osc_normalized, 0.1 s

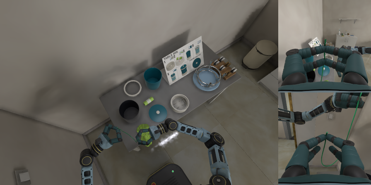R 489 -3 378, 11 99 3, 98 -12 17, 0, tips 18 -3 129, 19 10 130, -19 20 131, -19 -20 131. L 580 46 520, 19 -98 0, -98 -19 0, 0, tips 19 5 108, 19 -5 108, -19 -5 108, -19 5 108. Base. Camera 367 -28 1313, 38 -14 -91, -52 -85 -9

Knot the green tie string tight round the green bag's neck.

[0.007, 0.002, 0.004, 0.007, 0.106, 0.009, 1.00, 0.000, 0.000, 0.000, 0.000, 0.000, 0.000, 0.000, 0.000, 0.000, 0.000, 0.000, 0.000, 0.004, 0.004, -0.021, 0.000, 0.001, -0.007, 1.00, 0.000, 0.000, 0.000, 0.000, 0.000, 0.000, 0.000, 0.000, 0.000, 0.000, 0.000, 0.000, 0.000, 0.000, 0.000]
